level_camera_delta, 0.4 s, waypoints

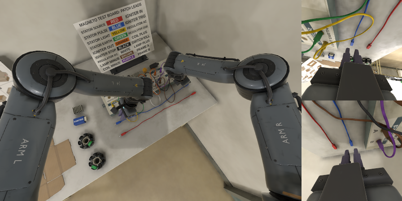R 214 657 415, 42 87 27, -52 -2 85, 15. L -161 658 192, -45 86 -24, 50 2 -87, 15. Base. Head -3 66. Camera 737, 0 92 40, 100 0 0

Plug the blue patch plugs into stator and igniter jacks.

R521538513510493482500 L479538488489506517500 B500500500 E499500
